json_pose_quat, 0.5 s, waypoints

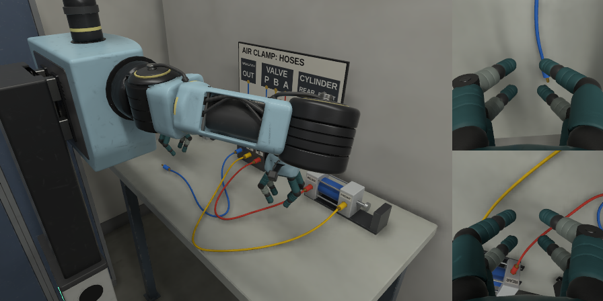R 358 -280 131, 0 0 -100, -42 91 0, 25, tips 18 -20 131, 19 21 131, -19 21 131, -19 -21 131. L 333 193 95, 1 -1 -100, -99 14 -1, 25, tips 19 21 131, 19 -21 131, -19 -21 131, -19 20 131. Base. Camera -168 -715 645, 55 68 -48, 77 -64 -3
{"right": {"position": [0.358, -0.280, 0.131], "rotation": [0.001, 0.215, -0.977, -0.002], "gripper": 0.025, "thumb": [0.018, -0.020, 0.131], "index": [0.019, 0.021, 0.131], "middle": [-0.019, 0.021, 0.131], "ring": [-0.019, -0.021, 0.131]}, "left": {"position": [0.333, 0.193, 0.095], "rotation": [0.000, -0.655, 0.755, -0.004], "gripper": 0.025, "thumb": [0.019, 0.021, 0.131], "index": [0.019, -0.021, 0.131], "middle": [-0.019, -0.021, 0.131], "ring": [-0.019, 0.020, 0.131]}, "base": [0.000, 0.000, 0.000]}

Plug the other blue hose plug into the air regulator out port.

{"right": {"position": [0.359, -0.280, 0.131], "thumb": [0.018, -0.021, 0.131], "ring": [-0.019, -0.021, 0.132]}, "left": {"position": [0.304, 0.208, 0.076], "rotation": [-0.001, -0.745, 0.667, 0.003], "index": [0.019, -0.020, 0.131], "ring": [-0.019, 0.021, 0.131]}}
